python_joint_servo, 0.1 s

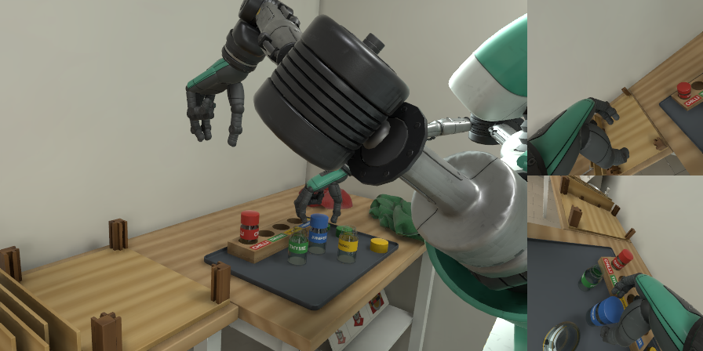R joints 128 59 -123 115 -87 42 -167, 504 -151 97, 0 0 -100, 75 66 -1, 61, tips 15 9 124, 24 85 125, 6 84 125, -10 40 66, -21 40 59. L joints 152 54 -113 102 98 -79 45, 514 217 338, 0 1 -100, -100 1 0, 52, tips 15 -13 125, 24 -80 125, 6 -80 125, -10 -41 66, -21 -39 59. Torso joints 227. Base. Camera 6 745 449, 59 -77 -24, -79 -62 5
right.servo_j([2.240, 1.032, -2.147, 2.005, -1.521, 0.731, -2.907])
right.gripper.move(0.061)
right.move_thumb(0.015, 0.009, 0.124)
right.move_index(0.024, 0.085, 0.125)
right.move_middle(0.006, 0.084, 0.125)
right.move_ring(-0.010, 0.040, 0.066)
right.move_little(-0.021, 0.040, 0.059)
left.servo_j([2.652, 0.934, -1.978, 1.779, 1.707, -1.376, 0.782])
left.gripper.move(0.052)
left.move_thumb(0.015, -0.013, 0.125)
left.move_index(0.024, -0.080, 0.125)
left.move_middle(0.006, -0.080, 0.125)
left.move_ring(-0.010, -0.041, 0.066)
left.move_little(-0.021, -0.039, 0.059)
torso.move(0.227)
base.move(0.000, 0.000, 0.000)

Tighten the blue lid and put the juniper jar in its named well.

right.servo_j([2.241, 1.032, -2.144, 2.001, -1.515, 0.735, -2.911])
right.gripper.move(0.039)
right.move_thumb(0.015, 0.022, 0.124)
right.move_index(0.024, 0.073, 0.125)
right.move_middle(0.006, 0.072, 0.125)
right.move_ring(-0.010, 0.041, 0.066)
left.move_little(-0.020, -0.038, 0.059)
